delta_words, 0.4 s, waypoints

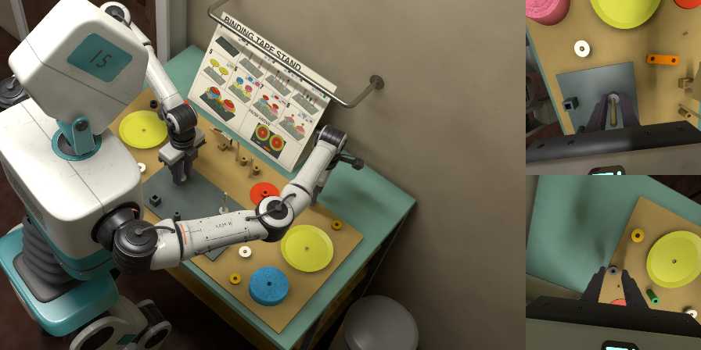R 310 1525 1012, 0 100 0, -42 0 -91, 39. L -67 1528 1049, 0 100 1, 66 0 75, 26. Base. Camera 1574, 9 82 57, 99 -11 0

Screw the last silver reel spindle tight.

R right 0 L right 0 tipaway 0 open 14 B500500500
